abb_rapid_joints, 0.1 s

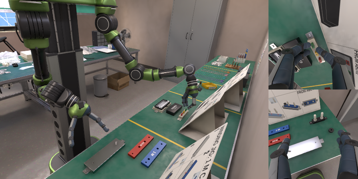R joints 16 -23 139 44 -72 73, 468 -254 145, 74 -19 -65, -26 -97 -1, 126, tips 0 -75 146, 12 74 147, -12 74 147. L joints 23 30 76 30 -84 131, 644 406 59, -7 0 -100, 87 -49 -6, 14, tips 0 16 145, 12 -15 146, -12 -15 146. Torso joints 591. Base. Camera 902 -555 596, -54 73 -43, 79 61 5
T_ROB_R: MoveAbsJ [16.2,-23.4,139.2,43.7,-72.4,73.4], vmax, fine, tool0;
T_ROB_R: g_MoveTo 126.1;
T_ROB_R: Set_thumb [0.0,-74.9,145.6];
T_ROB_R: Set_index [11.5,73.7,146.7];
T_ROB_R: Set_middle [-11.5,73.7,146.7];
T_ROB_L: MoveAbsJ [23.1,30.2,76.1,29.6,-84.2,130.9], vmax, fine, tool0;
T_ROB_L: g_MoveTo 13.8;
T_ROB_L: Set_thumb [0.0,16.1,145.3];
T_ROB_L: Set_index [11.5,-14.8,146.4];
T_ROB_L: Set_middle [-11.5,-14.7,146.4];
Set_torso [590.9];
Set_base [0.0,0.0,0.0];

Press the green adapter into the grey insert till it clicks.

T_ROB_R: Set_thumb [0.0,-74.8,145.6];
T_ROB_R: Set_index [11.5,73.6,146.8];
T_ROB_R: Set_middle [-11.5,73.6,146.8];
T_ROB_L: MoveAbsJ [23.1,30.1,75.8,29.6,-83.8,130.6], vmax, fine, tool0;
T_ROB_L: g_MoveTo 13.9;
T_ROB_L: Set_thumb [0.0,16.2,144.9];
T_ROB_L: Set_index [11.5,-15.2,146.5];
T_ROB_L: Set_middle [-11.5,-15.0,146.5];
Set_base [0.0,0.1,0.0];
